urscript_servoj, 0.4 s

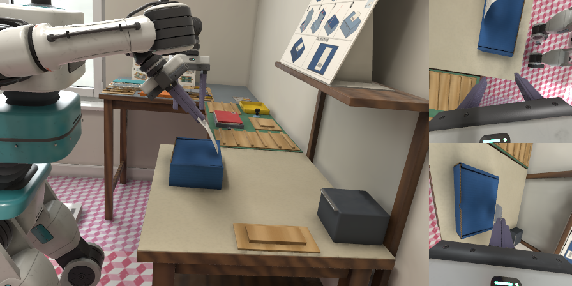R joints 104 4 -96 114 61 -101 26, 456 19 173, 70 -10 -71, 70 -10 71, 0. L joints 89 58 -76 106 98 -94 -29, 450 244 150, 3 -17 -99, -98 -20 0, 80. Torso joints 311. Base. Camera 322 -928 424, 18 93 -32, 98 -16 9
servoj([1.8068, 0.0671, -1.6722, 1.9938, 1.0573, -1.7644, 0.4603]) # right
rq_move(255) # right
servoj([1.5572, 1.0065, -1.3242, 1.8461, 1.7154, -1.6491, -0.5058]) # left
rq_move(95) # left
set_torso([0.311])
set_base([0.000, 0.000, 0.0000])

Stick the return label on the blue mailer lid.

servoj([1.8170, 0.0541, -1.6822, 1.9907, 1.0740, -1.7452, 0.4710]) # right
servoj([1.5568, 1.0076, -1.3238, 1.8466, 1.7159, -1.6485, -0.5064]) # left
